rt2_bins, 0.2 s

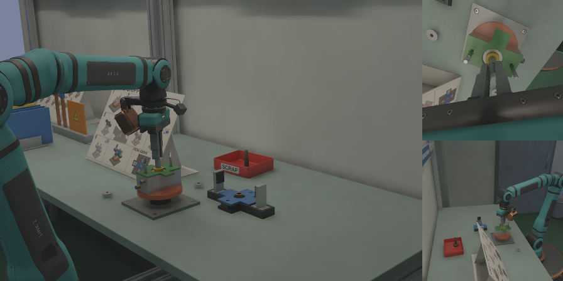R 415 120 150, 0 0 -100, -83 -56 0, 11. Camera -416 -1111 584, 62 74 -26, 76 -65 -4

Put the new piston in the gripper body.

0 128 128 125 128 128 128 255
